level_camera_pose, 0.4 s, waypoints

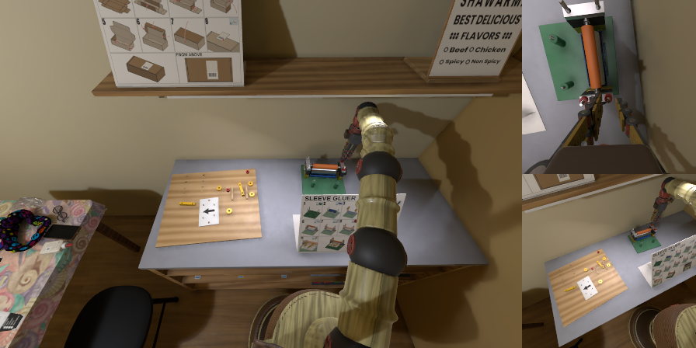R 459 780 733, 0 100 0, 15 0 99, 27. Base. Camera 932, 0 79 61, 100 0 0
R615695433500600500515500599027 B500500500

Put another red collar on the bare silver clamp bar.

R604688430500600500515500599036
